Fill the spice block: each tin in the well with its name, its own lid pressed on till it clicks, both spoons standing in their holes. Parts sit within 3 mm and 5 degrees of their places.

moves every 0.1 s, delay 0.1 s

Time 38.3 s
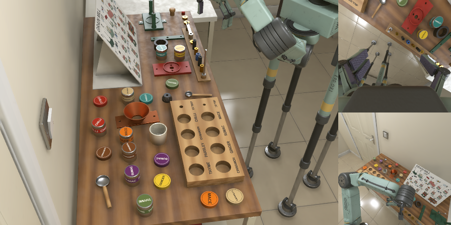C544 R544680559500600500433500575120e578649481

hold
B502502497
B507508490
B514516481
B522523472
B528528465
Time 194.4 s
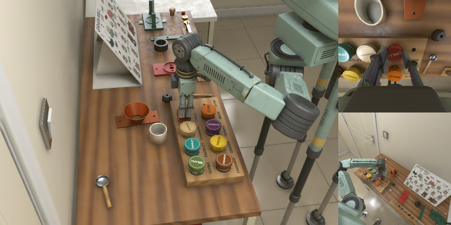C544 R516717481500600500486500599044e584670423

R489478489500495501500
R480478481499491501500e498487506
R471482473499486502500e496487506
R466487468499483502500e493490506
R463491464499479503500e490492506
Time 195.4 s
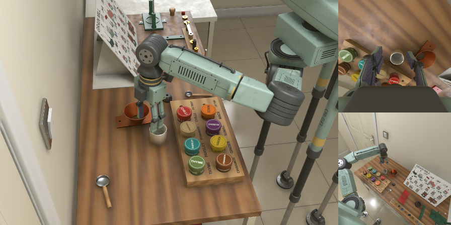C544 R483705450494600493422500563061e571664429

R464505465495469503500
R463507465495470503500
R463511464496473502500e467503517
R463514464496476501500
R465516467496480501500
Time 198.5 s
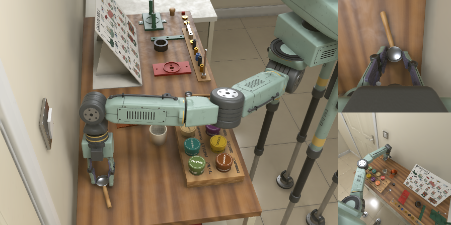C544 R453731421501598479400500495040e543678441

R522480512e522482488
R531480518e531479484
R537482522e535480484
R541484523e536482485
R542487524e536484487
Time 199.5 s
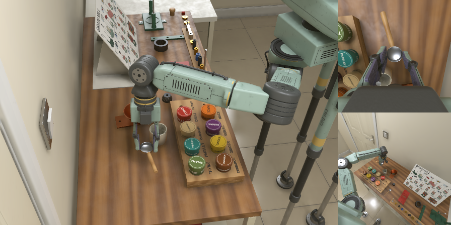C544 R490716442500598478400499495040e577665427

R518499511501500499500e511499497
R509500506e505500499
hold
hold
hold
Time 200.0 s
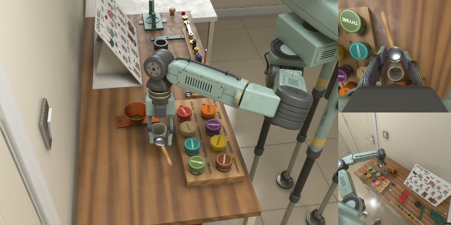C544 R496715446501598479400500495040e580665426

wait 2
R499500501 B500501500
R498500501 B499502500
R498500501 B498503500
R497500502 B498503500
R497500503 B498504500
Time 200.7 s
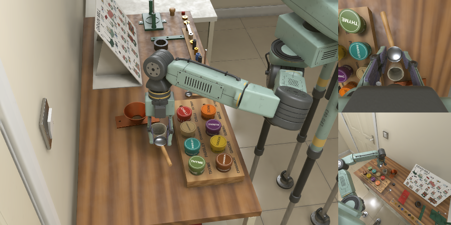C544 R496715446501598479400500495040e579665425

R496500504 B498505500
R495500504 B498505500
R494500504 B497506500
R494500505 B496507500
R495499505 B496507500
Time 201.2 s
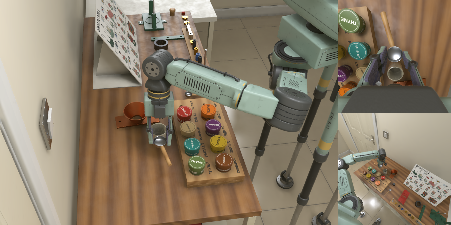C544 R496716446501598479400500495040e579665424

R494499506 B496508500
R492500507 B496509500
R492500506 B496509500
R492500507 B495509500
R491500508 B495510500
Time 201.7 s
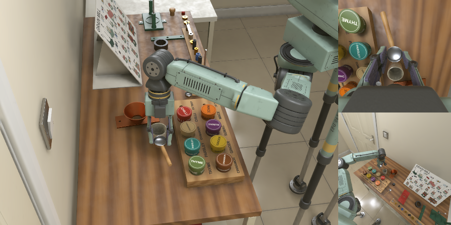C544 R496715446501598479400500495040e578665422

R491500507 B495511500
R491500507e490497505 B494512500
R490500509e489497506 B494512500
R490499509e489498506 B494512500
R489501509 B494513500
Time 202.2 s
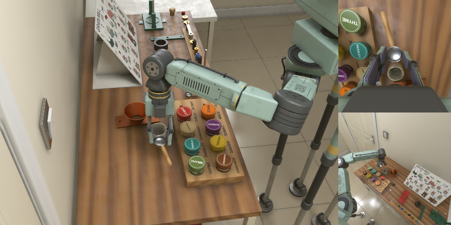C544 R496715446501598479400500495040e577664421

R489501509 B493513500
R489500509 B493513500
R488499510 B493514500
R488500510 B493514500
R488500510 B493515500
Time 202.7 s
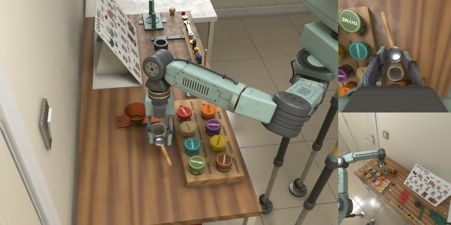C544 R496715446501598479400500495040e577665419

R487500511 B493515500
R487500511 B493515500
R487500510e488498510 B493515500
R487500511 B492515500
R487499511 B492515500
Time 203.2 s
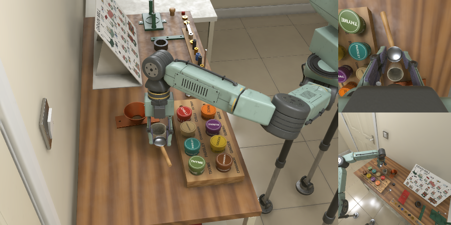C544 R496715446501598479400500495040e576665418

R487500511 B492516500
R487500511 B492516500
R487500511 B492516501
R487500512 B492516501
R487500511 B493515500
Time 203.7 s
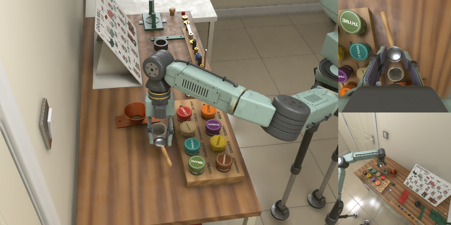C544 R496715445501598479400500495040e576666417

R486500511 B493515499
R487500511e488499513 B492515500
R487501511e489499513 B492516500
R488499510 B492516500
R487500510 B493515500
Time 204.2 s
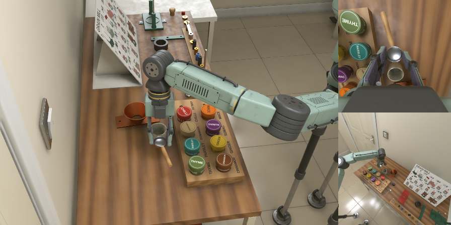C544 R496715445501598479400500495040e576667418

R488501511 B493514500
R488500511 B493514500
R488500510 B493514500
R489500509 B493514500
R489500509 B493513500
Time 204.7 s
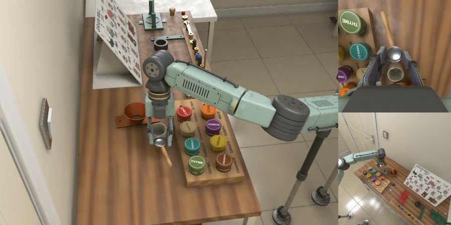C544 R496716445501598479400500495040e577669420

R489499509 B494513500
R490499509 B494512500
R490501509 B494512500
R490500508 B494511501
R491500508 B495511500
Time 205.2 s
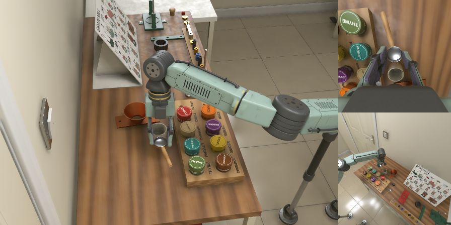C544 R497715445501598479400500495040e578670423

R491501507 B495510500
R492500506e493499513 B495510500
R492499507e495498513 B495509500
R493499507 B496509500
R493501506 B496508500
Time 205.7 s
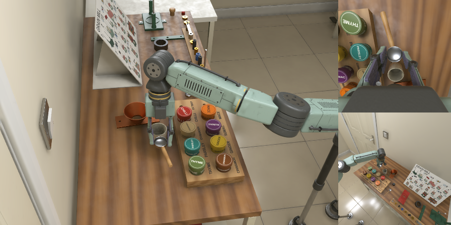C544 R497715445501598479400500495040e579671426

R494501505 B497507500
R495500504 B497506500
R495500504 B497506500
R495500504 B497506500
R496499503 B498505500
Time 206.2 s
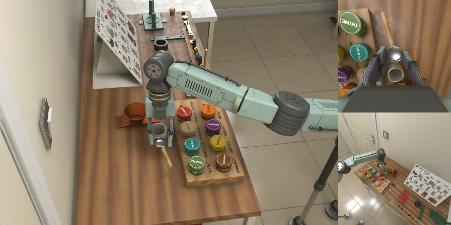C544 R497716445501598480400500495040e580672428

R497500503 B498504500
R497500502 B498503500
R498500501
R499500501 B499502500
hold
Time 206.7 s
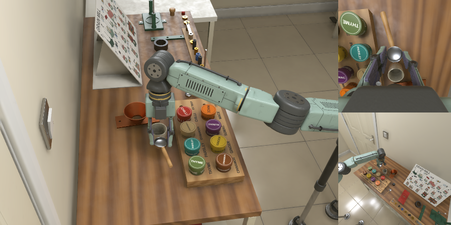C544 R497716445501598479400500495040e580672429

R499500501
hold
hold
hold
R505494502500512500500
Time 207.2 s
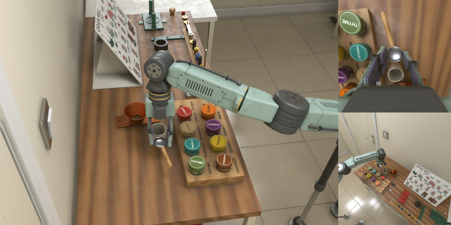C544 R497716445501598479400500495040e580673430

R509489506501525500500
R513486508502532500500
R513489509502533499500e515490476
R513491509502534499500
R512491509503535499500
